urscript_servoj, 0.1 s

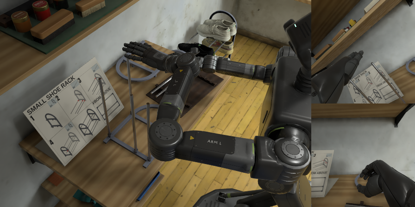R joints -3 40 0 101 11 -17 70, 532 -382 165, 71 38 -59, 69 -53 49, 21, tips 15 28 124, 21 65 126, 4 65 125, -13 65 122, -27 67 109. L joints 90 10 -85 101 21 -78 80, 537 -108 390, 55 -14 -82, -79 22 -57, 30, tips 55 -104 75, 27 -144 96, 5 -154 102, -18 -145 98, -39 -120 88. Torso joints 380. Base. Camera 195 765 1170, 22 -65 -73, -95 -32 0
servoj([-0.0551, 0.7065, -0.0083, 1.7591, 0.1919, -0.2958, 1.2218]) # right
rq_move(198) # right
set_thumb([0.015, 0.028, 0.124]) # right
set_index([0.021, 0.065, 0.126]) # right
set_middle([0.004, 0.065, 0.125]) # right
set_ring([-0.013, 0.065, 0.122]) # right
set_little([-0.027, 0.067, 0.109]) # right
servoj([1.5757, 0.1780, -1.4774, 1.7688, 0.3726, -1.3695, 1.3990]) # left
rq_move(176) # left
set_thumb([0.055, -0.104, 0.075]) # left
set_index([0.027, -0.144, 0.096]) # left
set_middle([0.005, -0.154, 0.102]) # left
set_ring([-0.018, -0.145, 0.098]) # left
set_little([-0.039, -0.120, 0.088]) # left
set_torso([0.380])
set_base([0.000, 0.000, 0.0000])

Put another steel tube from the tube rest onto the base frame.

servoj([-0.1158, 0.7685, 0.0085, 1.8009, 0.1558, -0.3638, 1.1800]) # right
set_thumb([0.015, 0.029, 0.124]) # right
rq_move(175) # left
set_middle([0.004, -0.154, 0.102]) # left
set_little([-0.040, -0.123, 0.086]) # left
set_base([0.000, 0.000, 0.0002])
